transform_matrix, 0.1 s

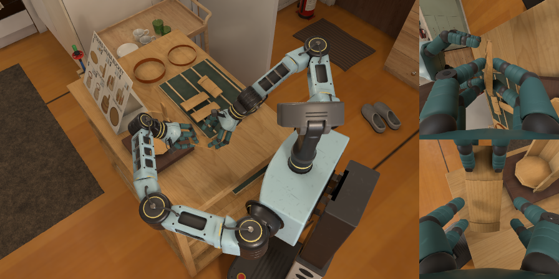R 415 -77 235, 43 51 -75, 77 -64 0, 67, tips 19 -42 131, 19 42 131, -19 42 131, -19 -41 131. L 457 -17 261, -49 -56 -67, 44 51 -74, 4, tips 19 10 131, 19 -10 131, -19 -9 131, -19 11 131. Base. Camera -45 538 1328, 34 -45 -82, -83 -55 -5
right matrix: 0.479 0.766 0.428 0.415 0.571 -0.643 0.511 -0.077 0.667 -0.001 -0.745 0.235; gripper: 0.067; thumb: 0.019 -0.042 0.131; index: 0.019 0.042 0.131; middle: -0.019 0.042 0.131; ring: -0.019 -0.041 0.131
left matrix: -0.753 0.443 -0.487 0.457 0.658 0.507 -0.556 -0.017 0.001 -0.739 -0.673 0.261; gripper: 0.004; thumb: 0.019 0.010 0.131; index: 0.019 -0.010 0.131; middle: -0.019 -0.009 0.131; ring: -0.019 0.011 0.131
base: 0.000 0.000 0.000

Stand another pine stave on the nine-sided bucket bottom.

right matrix: 0.489 0.798 0.351 0.438 0.644 -0.602 0.471 -0.120 0.588 -0.004 -0.809 0.228; gripper: 0.068; ring: -0.019 -0.043 0.131
left matrix: -0.666 0.527 -0.528 0.466 0.746 0.470 -0.471 0.008 0.000 -0.708 -0.706 0.271; gripper: 0.000; thumb: 0.019 -0.006 0.123; index: 0.019 0.012 0.119; middle: -0.019 0.015 0.118; ring: -0.019 -0.011 0.119
